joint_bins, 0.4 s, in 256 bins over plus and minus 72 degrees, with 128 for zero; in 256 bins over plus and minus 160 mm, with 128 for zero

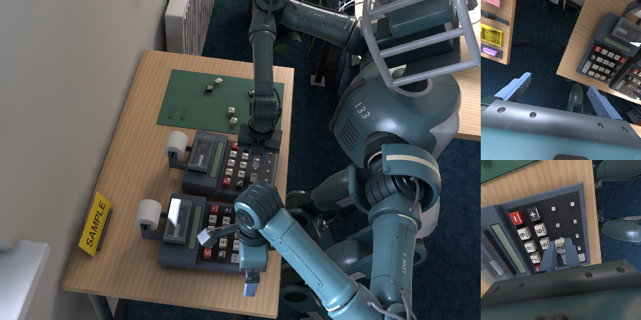R joints 97 16 -108 115 -90 73 -169, 331 -9 861, 0 0 -100, -100 6 0, 17. L joints 118 85 -90 116 -75 114 -138, 328 401 1066, 0 0 -100, 15 -99 0, 110. Torso joints 354. Base. Camera 353 849 1963, 2 -61 -79, -99 -11 7

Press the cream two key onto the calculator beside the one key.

125 127 125 127 124 126 129 22 128 128 128 128 128 128 128 255 128 128 128 128
